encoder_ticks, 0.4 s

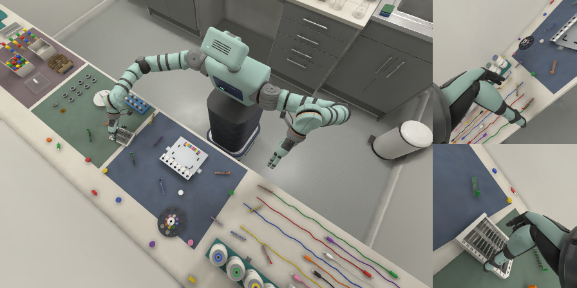R joints 72 73 -44 78 97 -70 31, 674 -370 39, 2 0 -100, 98 18 2, 61, tips 13 -11 103, 13 89 104, 5 37 63. L joints 122 122 -65 118 141 -107 62, 394 398 275, 0 0 -100, -100 0 0, 81, tips 13 10 103, 18 -89 104, 3 -90 105. Torso joints 139. Base. Camera 731 361 1012, -30 -24 -92, -58 82 -2
2873,2877,1543,2940,3150,1246,2399,61,13,-11,103,13,89,104,5,37,63,3435,3440,1312,3393,3653,828,2757,81,13,10,103,18,-89,104,3,-90,105,139,0,0,2048

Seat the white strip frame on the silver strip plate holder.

2835,2865,1543,2940,3117,1297,2384,60,13,-10,103,13,89,104,5,36,63,3435,3440,1312,3393,3653,828,2757,81,13,10,103,18,-89,104,3,-90,105,139,0,0,2048
